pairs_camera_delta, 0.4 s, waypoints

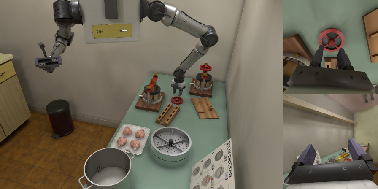R -455 -165 1043, 41 0 -91, -90 16 -40, 94. L 270 -12 1610, 0 84 54, 77 34 -54, 40. Base. Camera 1757, 0 -84 -54

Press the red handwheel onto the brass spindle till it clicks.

R: position x=+0 y=+0 z=+0 rotation rx=+0.3 ry=+0.3 rz=+0.2 | L: position x=+4 y=+20 z=+13 rotation rx=+0.0 ry=+0.0 rz=-0.2 | base forward=+0 left=+0 turn_left=+0.0
